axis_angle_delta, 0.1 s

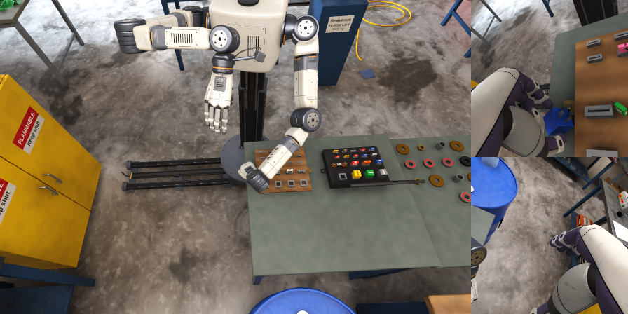R 521 18 1381, 0 0 -100, 100 0 0, 96, tips 15 -12 123, 21 106 124, 4 106 125, -13 107 122, -28 104 102. L 486 103 913, -11 9 -99, 76 64 -3, 23, tips 15 -20 124, 15 -74 126, 6 -44 74, -10 -40 66, -22 -39 60. Base. Camera 1023 181 2019, -48 -14 -86, -21 98 -4

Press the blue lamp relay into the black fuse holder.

right position: 0.0 0.0 0.0
left position: -0.1 0.1 -1.0; gripper: 2.3; thumb: 0.0 0.1 0.0; index: 0.0 0.0 0.0; middle: 0.0 0.0 0.0; ring: 0.0 0.0 0.0; little: 0.0 0.0 0.0
base: 0.0 0.0 0.0
